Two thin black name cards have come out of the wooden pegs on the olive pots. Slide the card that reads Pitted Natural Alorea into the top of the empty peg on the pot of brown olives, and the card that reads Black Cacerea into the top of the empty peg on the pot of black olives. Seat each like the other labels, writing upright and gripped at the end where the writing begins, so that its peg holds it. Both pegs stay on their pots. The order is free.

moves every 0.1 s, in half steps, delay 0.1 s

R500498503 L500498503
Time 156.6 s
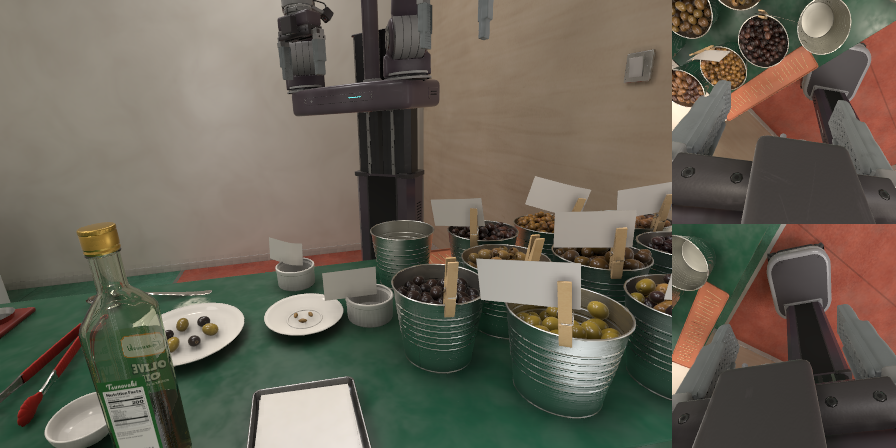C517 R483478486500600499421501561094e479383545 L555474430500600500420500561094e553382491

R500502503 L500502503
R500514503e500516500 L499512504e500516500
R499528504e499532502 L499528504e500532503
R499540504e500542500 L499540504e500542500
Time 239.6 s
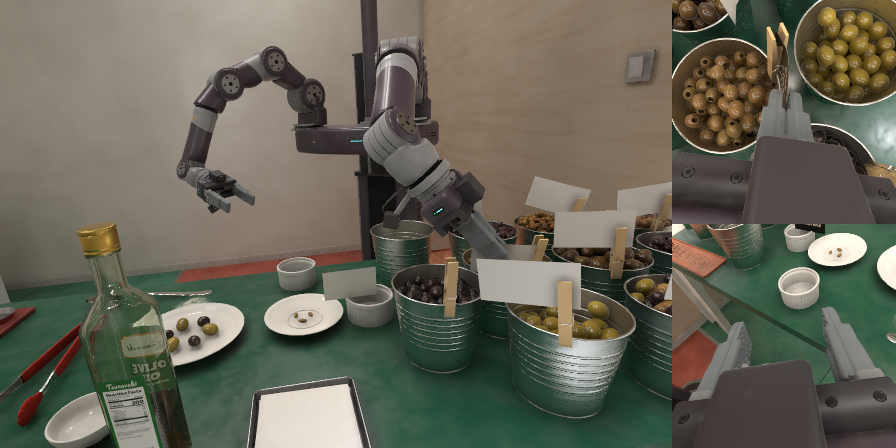C517 R434553485572534440436500423068e421475541 L558554376564576484456519412005e534479446

hold
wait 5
L500498503500500500495
hold
hold
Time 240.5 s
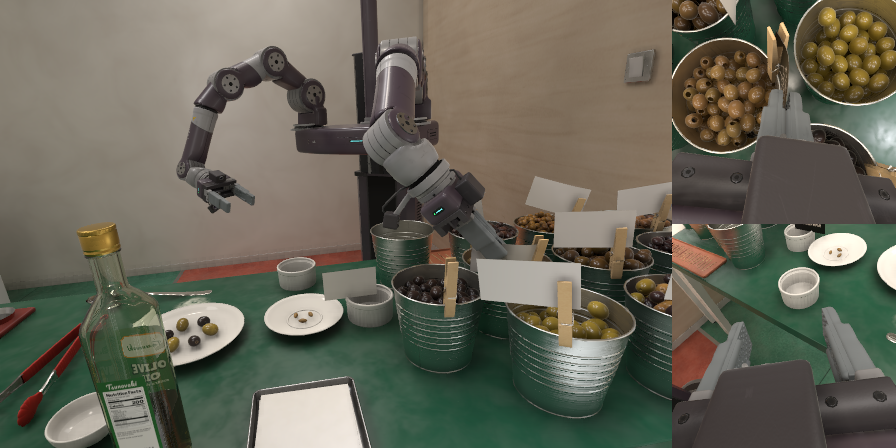C517 R434553485572534440436500423068e421475541 L558554376564575484456519412004e534479446

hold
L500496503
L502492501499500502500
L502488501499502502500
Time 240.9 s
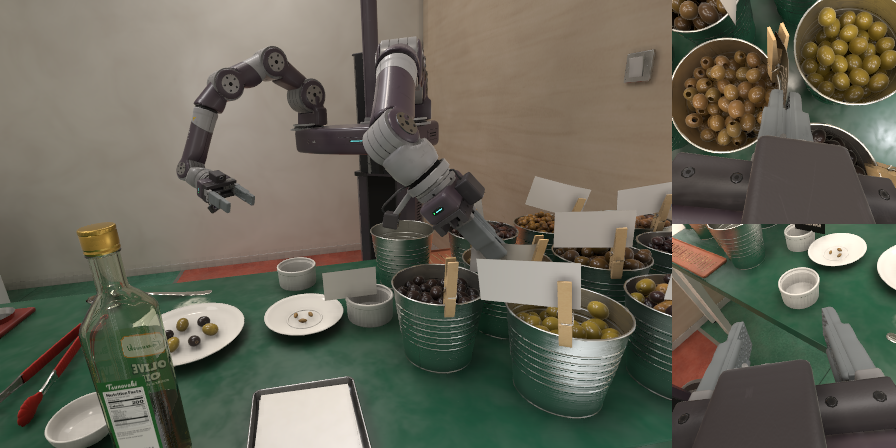C517 R434553485572534440436500423068e421475541 L558554376564576484456519412004e534479446

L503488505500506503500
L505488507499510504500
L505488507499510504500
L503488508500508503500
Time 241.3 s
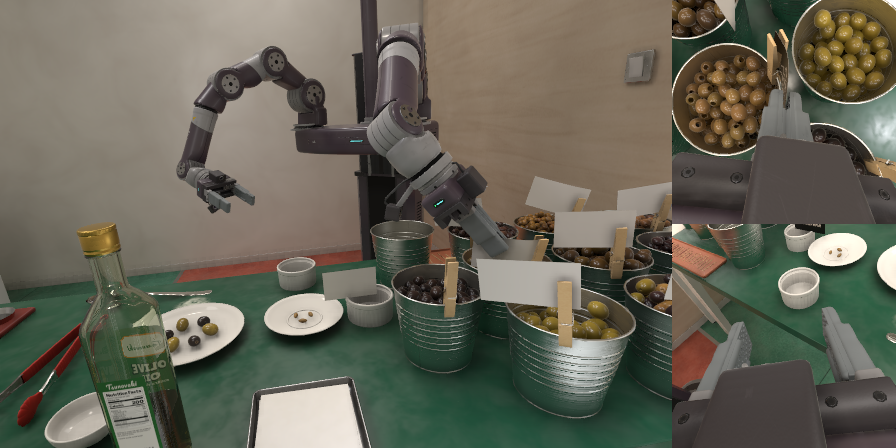C517 R434553485572534440436500423068e421475541 L558552377561577480451517415004e535473446

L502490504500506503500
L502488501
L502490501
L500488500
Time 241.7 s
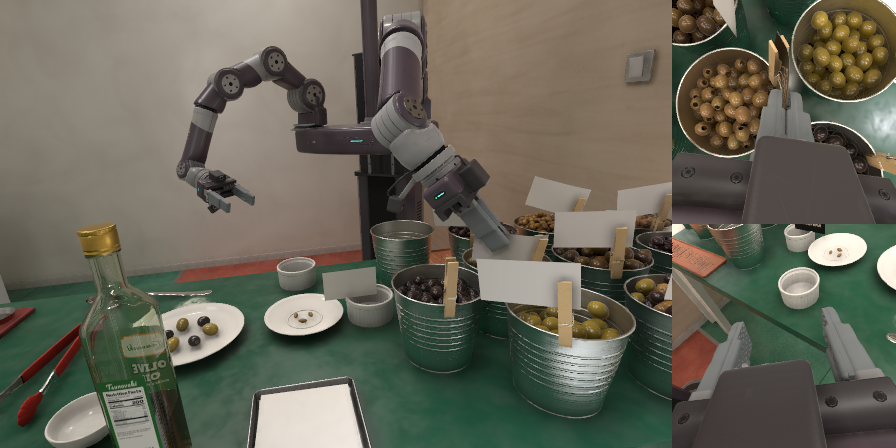C517 R434553485572534440436500423068e421475541 L559550377559578478448516416005e536468447

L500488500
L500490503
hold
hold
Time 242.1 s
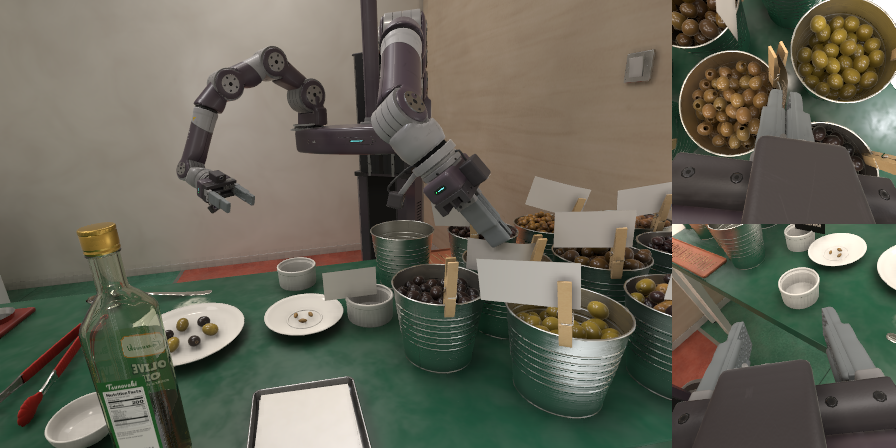C517 R434553485572534440436500423068e421475541 L559548377559578478448516416005e536467447

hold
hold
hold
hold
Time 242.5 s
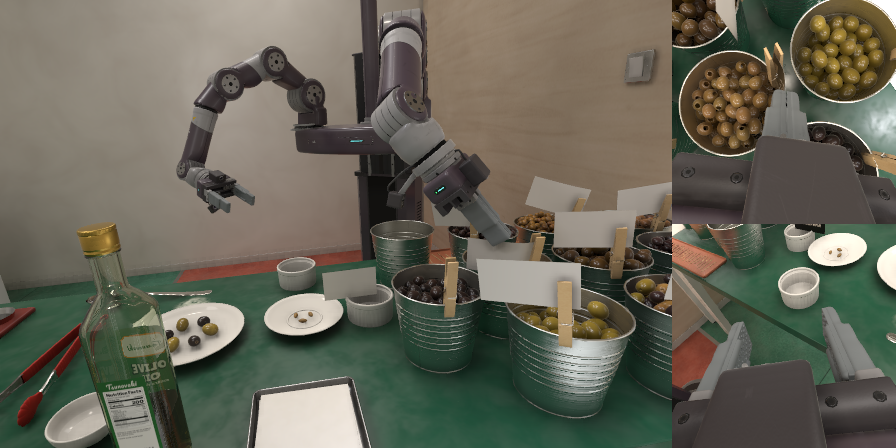C517 R434553485572534440436500423068e421475541 L559548377559578478448516416000e536467447

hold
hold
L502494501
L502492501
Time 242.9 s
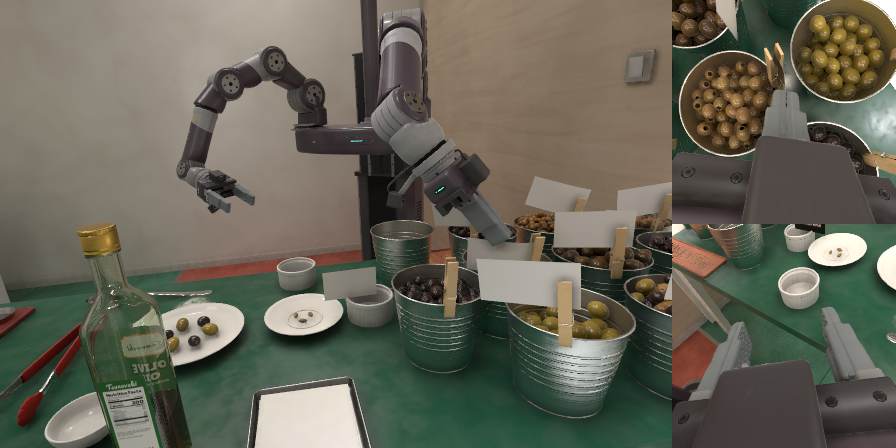C517 R434553485572534440436500423068e421475541 L559548377559578478447516416000e536467448

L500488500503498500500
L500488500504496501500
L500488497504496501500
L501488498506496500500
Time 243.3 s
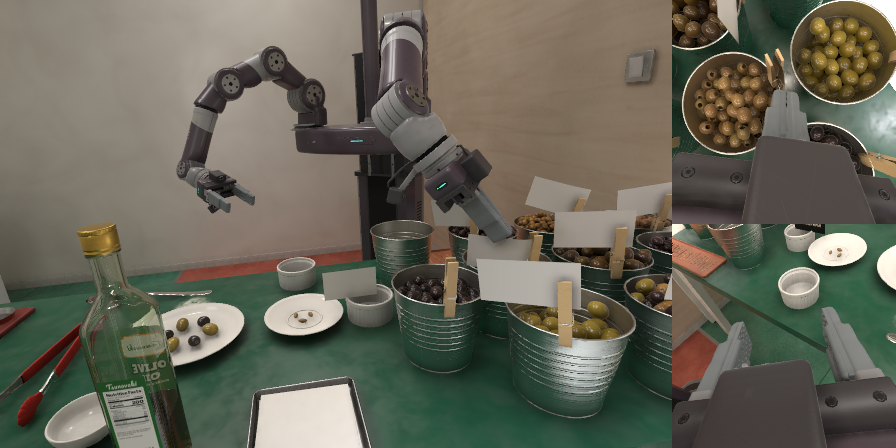C517 R434553485572534440436500423068e421475541 L559547376559579481449518416000e536468447

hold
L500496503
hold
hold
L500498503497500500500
